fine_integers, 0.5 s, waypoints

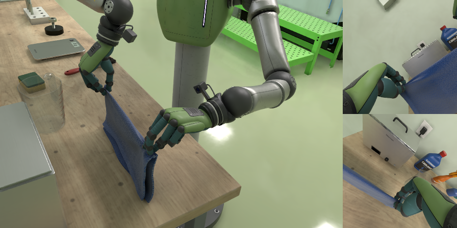R 573 -90 1051, -15 13 -98, 75 -64 -20, 0, tips 16 32 124, 22 48 125, 5 47 125, -12 47 122, -28 49 109. L 742 133 1054, 53 -44 -72, -56 46 -69, 0, tips 16 -38 125, 25 -53 126, 5 -52 126, -10 -43 56, -22 -42 51. Camera 1219 337 1511, -77 -26 -58, -36 93 5
57317,-9014,105120,-26836,-12390,1272,33,1578,3184,12422,2207,4773,12484,471,4660,12496,-1248,4662,12206,-2777,4876,10937,74225,13331,105435,-11315,24016,-9660,0,1565,-3849,12521,2486,-5328,12641,481,-5215,12574,-993,-4270,5609,-2185,-4173,5094

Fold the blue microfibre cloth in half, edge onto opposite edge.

62209,-12685,106363,-25086,-11669,2400,0,1649,4881,11903,1989,3755,12036,497,4237,12228,-1248,4657,12207,-2775,4872,10937,78981,9884,106767,-10636,22517,-11509,0,1702,-5888,11672,2133,-4164,12186,496,-4268,12057,-1004,-4291,5594,-2149,-4174,5085
